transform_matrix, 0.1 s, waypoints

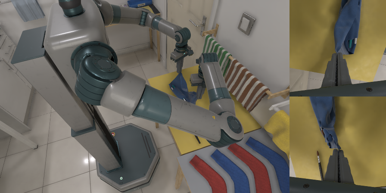R 543 -97 893, 0 -1 -100, 96 -27 0, 2. L 531 147 894, 0 0 -100, -94 -33 0, 2. Base. Camera 132 -585 1641, 12 63 -77, 95 -30 -9
right matrix: 0.265 0.964 0.000 0.543 0.964 -0.265 -0.005 -0.097 -0.005 0.001 -1.000 0.893; gripper: 0.002
left matrix: 0.327 -0.945 0.003 0.531 -0.945 -0.327 0.004 0.147 -0.002 -0.004 -1.000 0.894; gripper: 0.002
base: 0.000 0.000 0.000

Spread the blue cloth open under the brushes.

right gripper: 0.000
left matrix: 0.340 -0.940 -0.002 0.531 -0.940 -0.340 0.004 0.147 -0.005 0.001 -1.000 0.894; gripper: 0.000
